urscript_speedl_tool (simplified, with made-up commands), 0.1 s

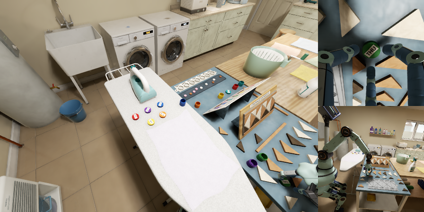R 581 625 88, 0 100 -1, -18 1 98, 47, tips 0 -32 147, 27 16 147, -27 16 147. Base. Camera 665, 0 77 64, 100 0 0

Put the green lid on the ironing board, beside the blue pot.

speedl(in_tool([0.010, -0.005, 0.060, 0.00, 0.00, 0.00]), a=5)
rq_move(170)
set_thumb([0.000, 0.000, 0.000])
set_index([0.000, 0.000, 0.000])
set_middle([0.000, 0.000, 0.000])
set_base([0.000, 0.000, 0.00])
